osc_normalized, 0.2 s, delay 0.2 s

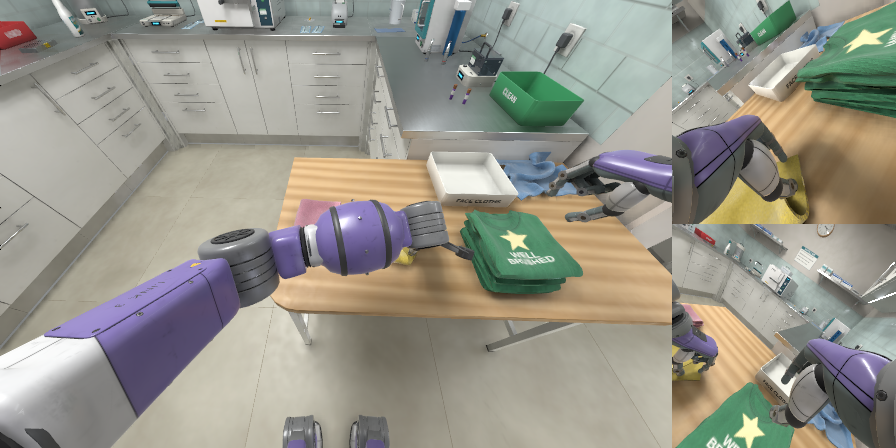R 434 -402 1024, 24 6 -97, 94 25 24, 21, tips 15 22 124, 15 72 125, 6 43 74, -10 40 66. L 477 -201 823, 0 0 -100, -91 41 0, 16, tips 15 -25 124, 15 -68 125, 6 -43 74, -10 -40 66. Base. Head 0 52. Camera 161 0 1309, 62 0 -78, 0 -100 0

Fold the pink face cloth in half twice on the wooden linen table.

[0.000, 0.000, 0.000, 0.000, 0.000, 0.000, 0.56, 0.000, 0.000, 0.000, 0.000, 0.000, 0.000, 0.000, 0.000, 0.000, 0.000, 0.000, 0.000, 0.000, -0.001, -0.007, 0.000, 0.000, 0.000, 0.67, 0.000, 0.000, 0.000, 0.000, 0.000, 0.000, 0.000, 0.000, 0.000, 0.000, 0.000, 0.000, 0.000, 0.000, 0.000, 0.000, 0.000]
